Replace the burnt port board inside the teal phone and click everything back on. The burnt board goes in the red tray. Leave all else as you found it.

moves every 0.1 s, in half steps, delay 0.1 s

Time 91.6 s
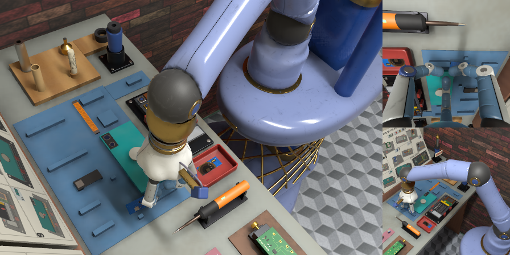C552 R496667340497600500401497491012t500486633i513507633m487507632e544578399

R467502478499516496500
R481500486501510498500
R492500493
hold
hold
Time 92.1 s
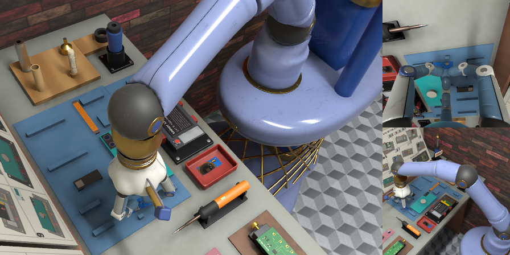C552 R490667335500600501400500502012t500486633i513507633m487507632e540583395

R498504499501502498500
R498508499502502494500
R496518501504502487500
R496524501508502481500
R496528499508502481500
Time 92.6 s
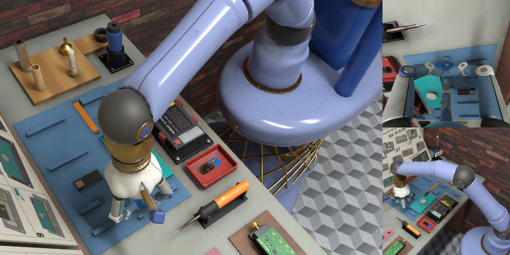C552 R489670335508600504400508503012t500486633i513507633m487507632e535587392

R498524499505502485500
R499520502503502490500
R501518502
R502516501
R502512501
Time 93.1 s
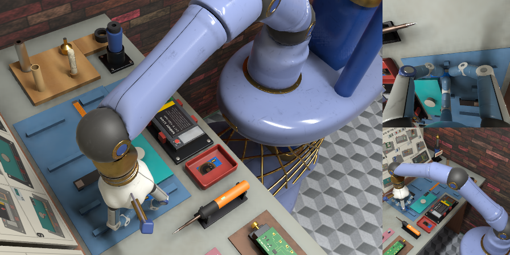C552 R490676335516599507401515505012t500486633i513507633m487507632e531592390

R502506501
hold
hold
Rt500503500i497499500m502499500
Rt500505500i496498500m504498500
Rt500505500i496498500
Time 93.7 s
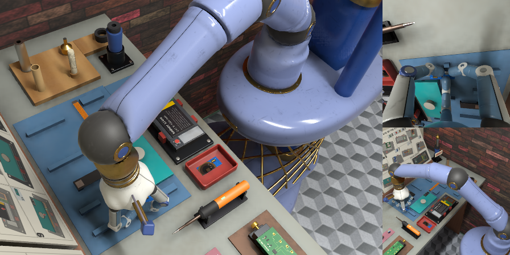C552 R490677335516599507401515505008t500489633i511506633m489506632e532592390

Rt500505500i501500500m504498500
Rt500499499m504498500
Rt500499499i501500499m504498500
Rt500503498i496498498m502499498
R500502500t500505498i495497497m502499497
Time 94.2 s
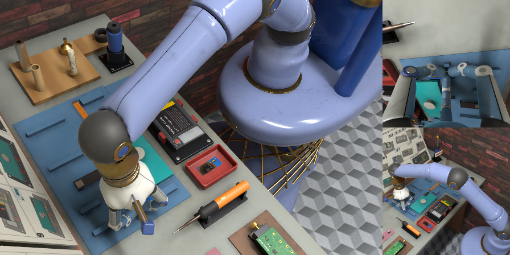C552 R490676335516599507401515505005t500489633i511506633m493504633e532592390

hold
Rt500504498m502499499
Rm502499499
hold
hold
